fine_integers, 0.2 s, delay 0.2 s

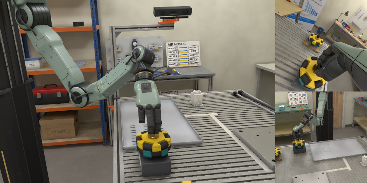R 624 -261 155, 1 0 -100, 17 -99 0, 15, tips 19 39 148, 31 73 150, 8 73 150, -13 52 68. Base. Camera 687 -980 517, -15 94 -30, 99 14 -4
62395,-26137,15534,-31299,-2638,-227,1543,1888,3861,14810,3086,7315,14969,777,7313,14953,-1335,5157,6785,0,0,0

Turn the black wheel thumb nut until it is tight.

62406,-26137,15514,-31341,2124,18,71,2115,5584,14294,2910,6405,14680,750,6499,14632,-1333,5197,6781,0,-1,-1
